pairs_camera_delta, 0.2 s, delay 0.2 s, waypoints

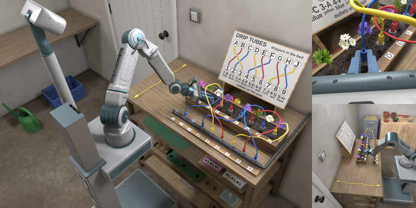R 315 -38 1517, 94 27 22, -2 68 -74, 12. Base. Camera 1149, -9 -73 -68

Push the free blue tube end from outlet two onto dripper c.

position x=+0 y=-2 z=-2 rotation rx=+0.0 ry=+0.4 rz=-0.2 grip=+14 | base forward=+0 left=+0 turn_left=+0.0
